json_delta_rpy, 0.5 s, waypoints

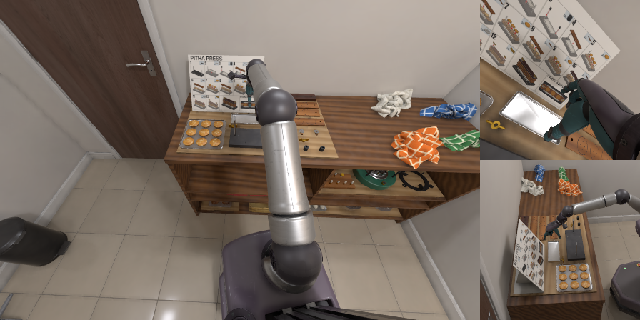R 808 -51 150, 0 0 -100, 98 -19 0, 65, tips 15 -7 124, 16 101 125, 6 44 74, -10 40 66, -21 39 60. Base. Camera 17 141 687, 60 -11 -80, -17 -98 0

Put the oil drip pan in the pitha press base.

{"arm": {"position": {"x": -0.4, "y": -0.2, "z": -80.0}, "rotation": {"roll": 2.9, "pitch": -0.5, "yaw": 0.0}, "grip": 0.68, "thumb": {"thumb_x": -0.1, "thumb_y": 0.1, "thumb_z": -0.4}, "index": {"index_x": -0.1, "index_y": 0.1, "index_z": 0.0}, "middle": {"middle_x": -0.1, "middle_y": -0.2, "middle_z": 0.6}, "ring": {"ring_x": 0.0, "ring_y": 0.1, "ring_z": -0.2}, "little": {"little_x": 0.2, "little_y": 0.0, "little_z": -0.1}}}
